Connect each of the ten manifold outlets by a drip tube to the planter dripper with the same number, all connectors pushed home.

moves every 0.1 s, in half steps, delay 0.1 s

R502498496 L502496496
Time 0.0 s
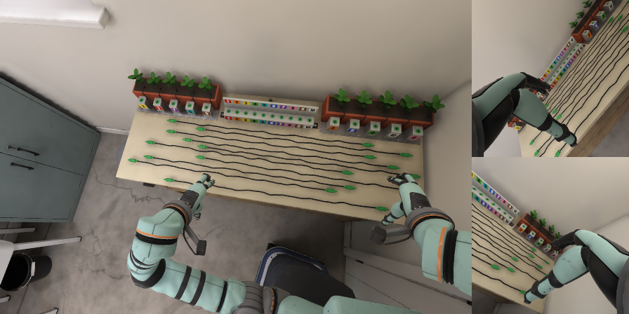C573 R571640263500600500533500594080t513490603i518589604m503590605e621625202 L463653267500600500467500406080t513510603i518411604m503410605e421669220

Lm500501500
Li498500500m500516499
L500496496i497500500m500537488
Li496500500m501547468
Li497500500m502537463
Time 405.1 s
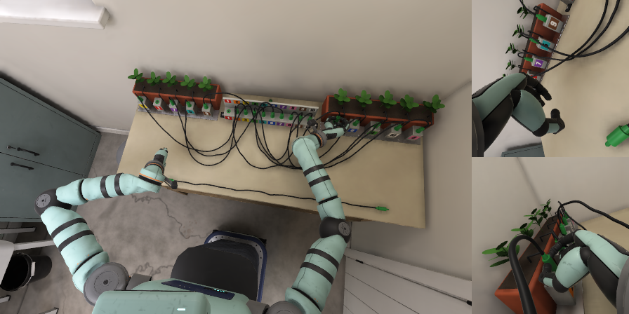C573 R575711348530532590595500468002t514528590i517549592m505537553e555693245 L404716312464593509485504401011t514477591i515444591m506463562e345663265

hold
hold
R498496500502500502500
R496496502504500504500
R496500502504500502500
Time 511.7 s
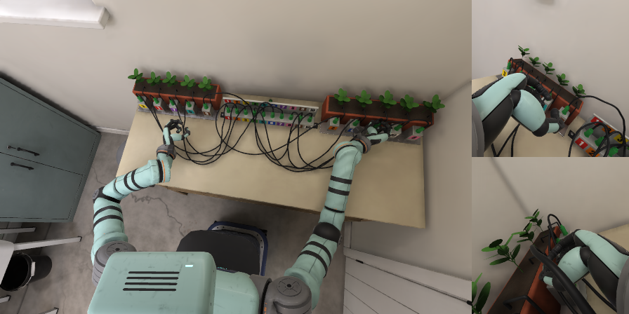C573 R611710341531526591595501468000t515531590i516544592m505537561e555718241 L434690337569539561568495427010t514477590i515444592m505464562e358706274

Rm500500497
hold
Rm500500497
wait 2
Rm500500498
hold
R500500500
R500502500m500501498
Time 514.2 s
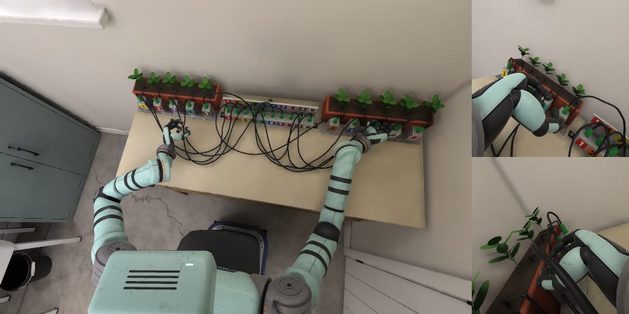C573 R611711342531527591595501468011t514523591i514557591m505536562e555718240 L434690337569539561568495427010t514477590i515444592m505464562e358706274

Ri500499500
Ri500497500
R498496498t500501499i500499500
R497494490t501506498i501496499m500500499
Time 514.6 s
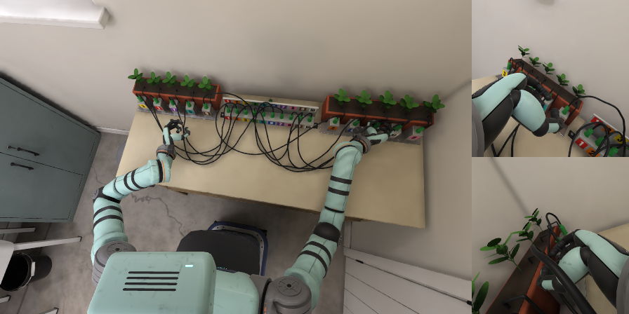C573 R611711341531526591595501468010t514523591i514557591m505536562e555718240 L434690337569539561568495427010t514477590i515444592m505464562e358706274

R496492480500500498500t500500499i500499500m500501500
R495486473499500492500t500499500
R495480469496500483500
R495474467494500479500
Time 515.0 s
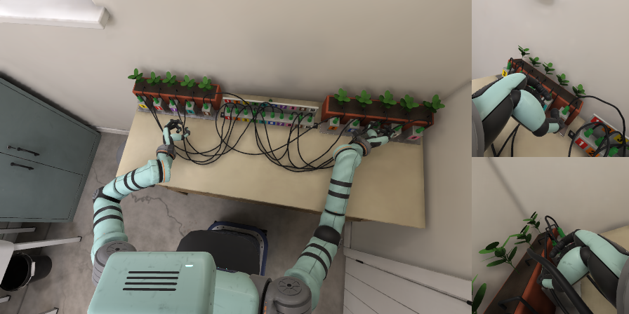C573 R611709337532526591595497468009t514524590i515555591m505537562e556721236 L434690337569539561568495427010t514477590i515444592m505464562e358706274

R498470464494500479500
R498470462496500483500
R497474466497500488500
R498484478497500492500
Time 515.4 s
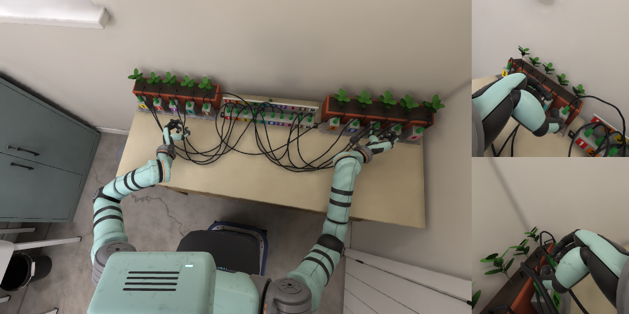C573 R610704330535525590593482469010t514523590i514555591m505537562e559723229 L434690337569539561568495427010t514477590i515444592m505464562e358706274

hold
hold
hold
R500488480504500504500
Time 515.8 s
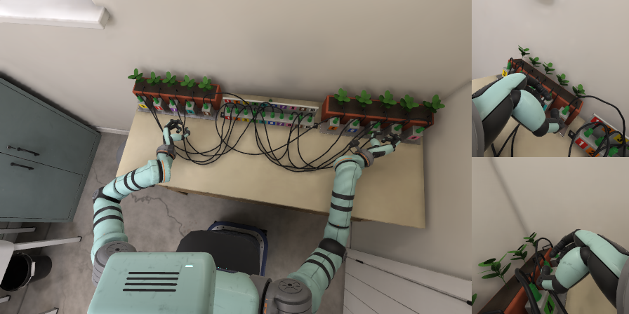C573 R610703328536526590593480469010t514523590i514555591m505537562e559723228 L434690337569539561568495427010t514477590i515444592m505464562e358706274

R500478460505500511500
R499468446506500517500
R496460441506502519500
R488460455503508506500
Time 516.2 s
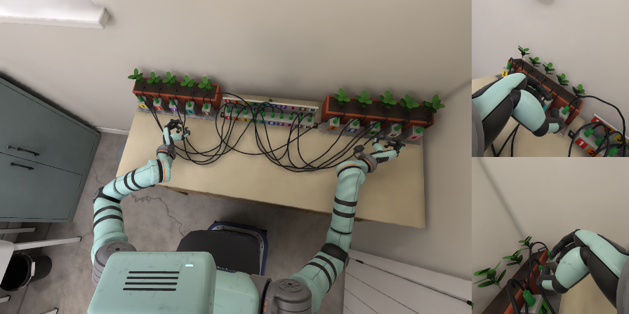C573 R610699321534525591594488468010t514523590i514555591m505537562e561723223 L435690337569539561568495427010t514477590i515444592m505464562e358706274

R479464470499516494500
R456462478491520493500
R434456477484518496500
R415460482477510506500
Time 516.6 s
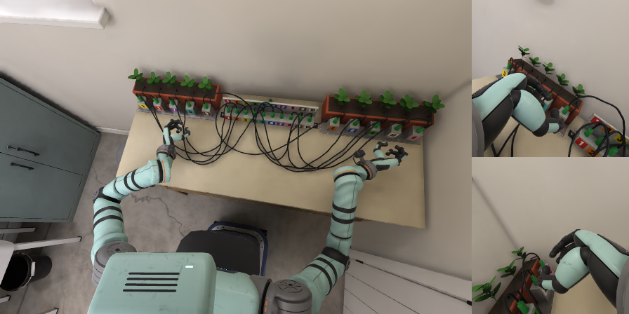C573 R603690312544528585590487458010t514523590i514555591m505537562e560723225 L435690337568539561568495427010t514477590i515444592m505464562e358706274

R409470487472498517500
R412478495471488525500
R418486500471480531500
R429492503473472533500
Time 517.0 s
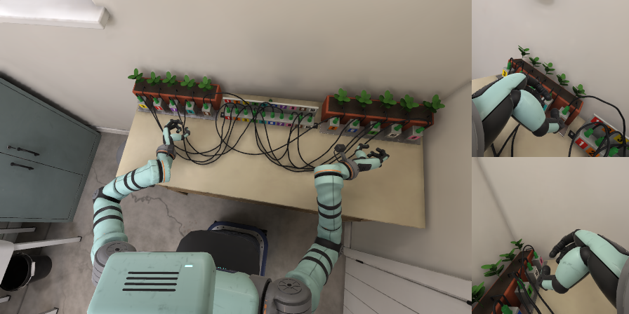C573 R587685310539547579592490462010t514523590i514555591m505537562e556722234 L434690337568539561568495427010t514477590i515444592m505464562e358706274

R443494506479466534500
R457498508485460531500
R471502505491460525500
R486500501496474516500
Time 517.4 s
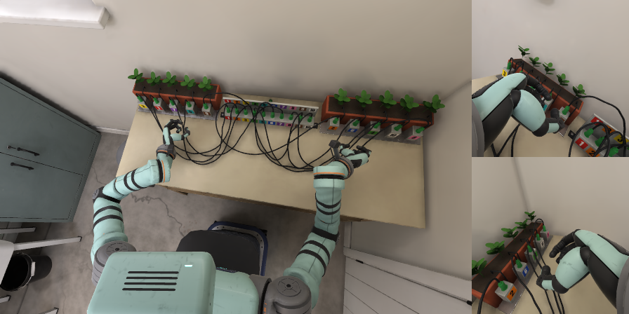C573 R572686311501566575599510490010t514523590i514555591m505537562e554718242 L434690337569539561568495427010t514477590i515444592m505464562e358706274

hold
hold
hold
B496500500
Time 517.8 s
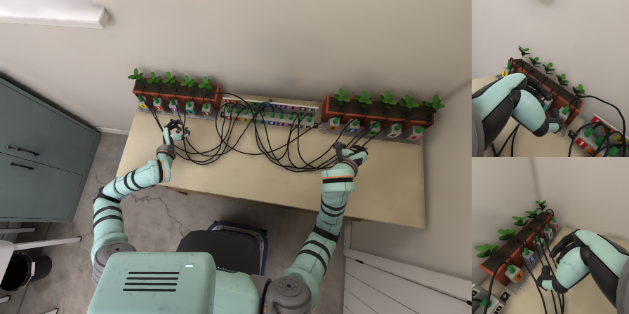C573 R570686312492566574599515497010t514523590i514555591m505537562e554718242 L434690337569539561568495427010t514477590i515444592m505464562e358706274

B484500500
B468500500
B456500501
B450500501
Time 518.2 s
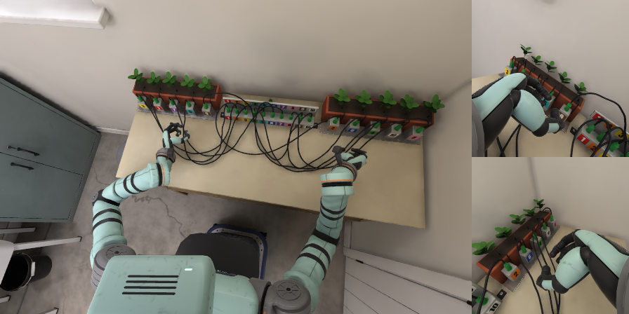C573 R569687304492567574599515497010t514523590i514555591m505537562e553718229 L433691329568540561568494427010t514477590i515444592m505464562e355705261

B451500500
R500500504500500500500 B459500500
B474500500
B490500500
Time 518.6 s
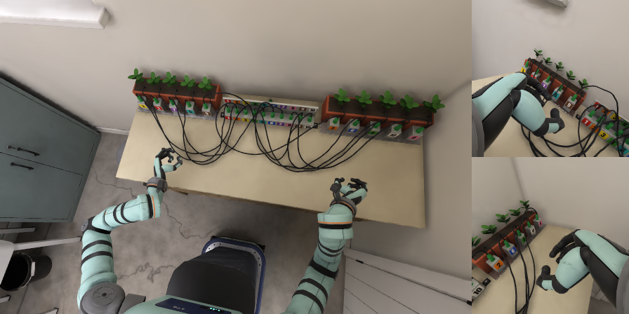C573 R565685281492566575599515497010t514523590i514555591m505537562e548718213 L429689307568539562568495427010t514477590i515444592m505464562e353706244

hold
hold
hold
hold
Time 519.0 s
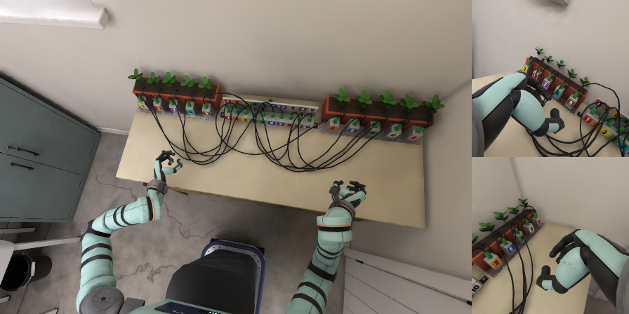C573 R565687283492567574599515497010t514523590i514555591m505537562e548718213 L429691309568540561568494427010t514477590i515444592m505464562e353706244

hold
hold
R500500502
hold
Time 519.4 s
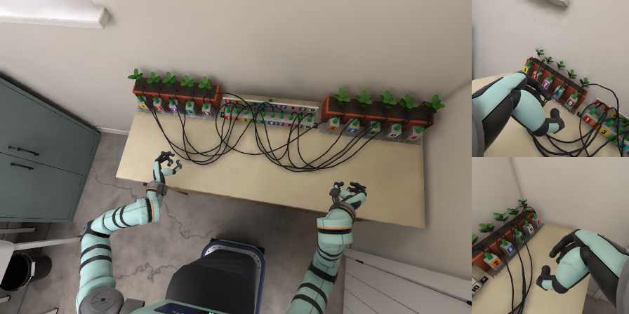C573 R565686282492566575599515497010t514523590i514555591m505537562e548718212 L429690307568539562568495427010t514477590i515444592m505464562e352706244

hold
hold
hold
hold
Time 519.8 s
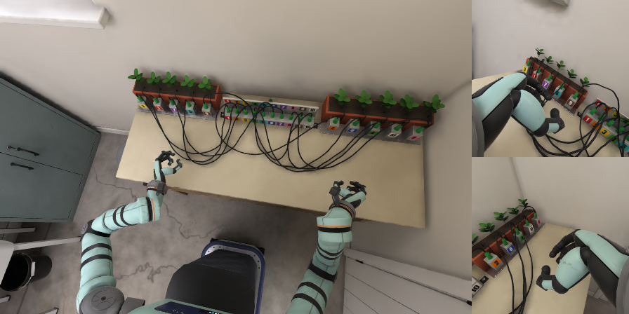C573 R565686282492566575599515497010t514523590i514555591m505537562e549718212 L429690307568539562568495427010t514477590i515444592m505464562e352706244

hold
hold
hold
hold
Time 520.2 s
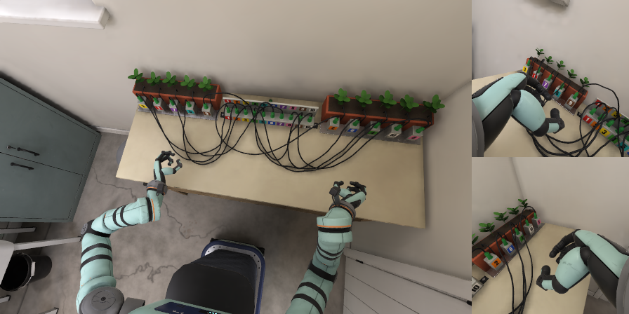C573 R565686282492566574599515497010t514523590i514555591m505537562e548718212 L429690307568539561568495427010t514477590i515444592m505464562e352706244

hold
hold
hold
hold
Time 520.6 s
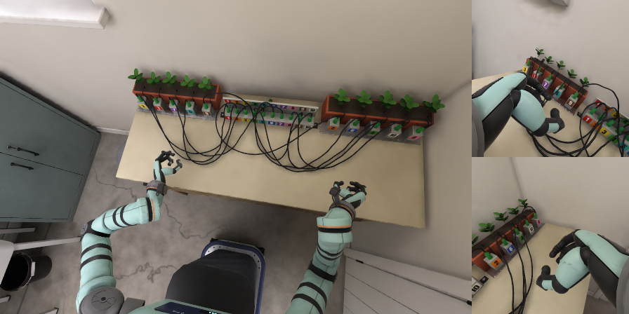C573 R565686282492566574599515497010t514523590i514555591m505537562e548718212 L429690307568539562568495427010t514477590i515444592m505464562e352706244

hold
hold
hold
hold
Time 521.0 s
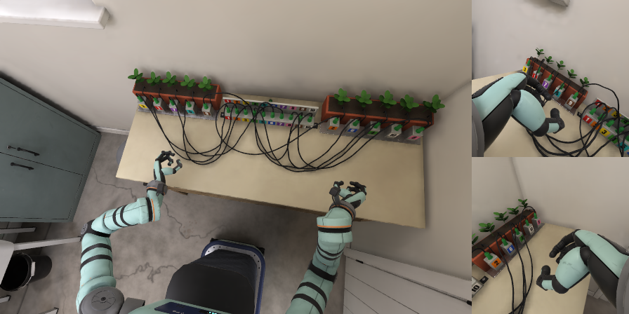C573 R565686282492566574599515497010t514523590i514555591m505537562e548718212 L429690307568539562568495427010t514477590i515444592m505464562e352706244

done
